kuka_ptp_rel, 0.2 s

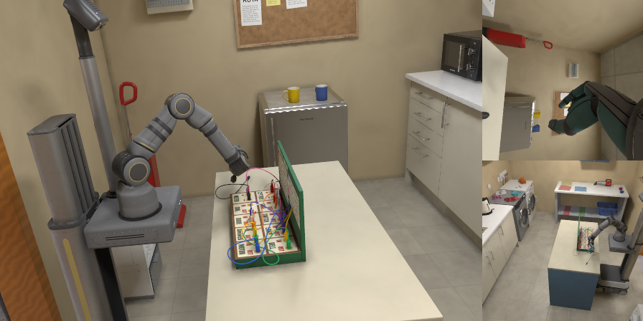R joints -38 45 -16 108 -62 -85 -16, 427 365 140, 45 77 -44, -56 63 53, 16, tips 13 19 104, 13 59 105, 5 37 63. Torso joints 544. Base. Camera 448 -1255 756, -2 93 -37, 100 -2 -9

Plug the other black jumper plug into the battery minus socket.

PTP_REL {A1 -2.04, A2 2.99, A3 -3.00, A4 -10.37, A5 -11.56, A6 0.32, A7 2.15}
GRIP(16.6)
